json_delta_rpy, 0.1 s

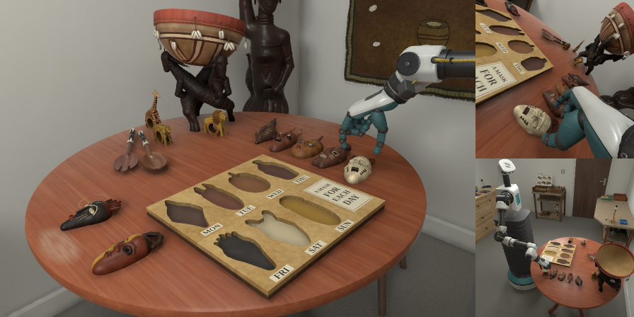R 438 -487 60, 2 0 -100, 99 14 2, 39, tips 15 10 125, 15 85 126, 6 44 75, -10 40 66, -21 39 60. Base. Camera 148 351 436, 56 -71 -42, -80 -60 -4

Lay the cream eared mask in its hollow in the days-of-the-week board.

{"arm": {"grip": 0.43}}
